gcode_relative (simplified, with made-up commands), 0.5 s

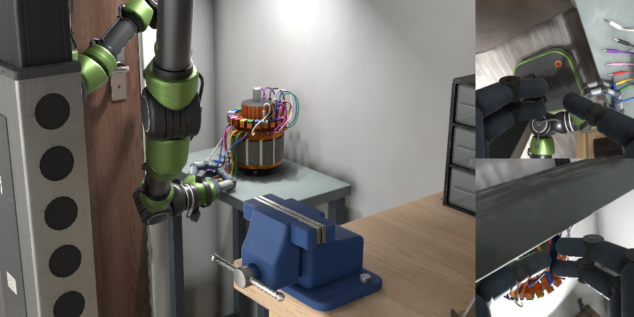R 403 160 32, 81 58 11, -58 80 15, 2, tips 0 -12 130, 12 10 131, -12 4 132. L 334 273 209, -18 8 -98, 86 -47 -19, 13, tips 0 16 130, 12 -14 131, -12 -14 131. Base. Camera -619 -1354 672, 55 77 -32, 81 -59 -1

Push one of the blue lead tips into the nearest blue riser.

T1 G91 G1 X0.0 Y0.0 Z0.0 A0.0 B0.0 C0.0 S0.0
T1 M100 (thumb) 0.0 1.6 -0.2
T1 M100 (index) 0.0 -0.5 -0.1
T1 M100 (middle) 0.0 -1.3 -0.2
T2 G91 G1 X0.0 Y0.0 Z0.0 A0.0 B0.0 C0.0 S13.4
